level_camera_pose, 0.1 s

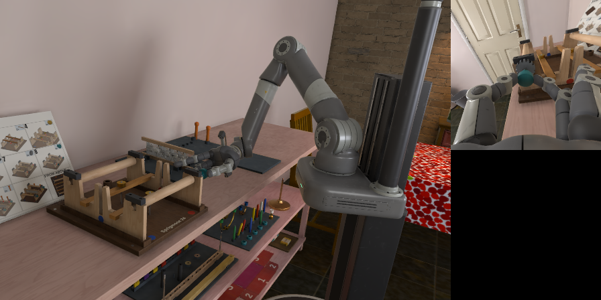R -30 431 1096, -49 9 -87, -83 26 49, 26, tips 0 -27 175, 30 106 172, 0 23 177, -30 96 176. Base. Camera 543, 3 30 95, 100 -9 0
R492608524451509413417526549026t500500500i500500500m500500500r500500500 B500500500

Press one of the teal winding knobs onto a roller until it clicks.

R491608522451509413417526550012t500527489i500502499m500459478
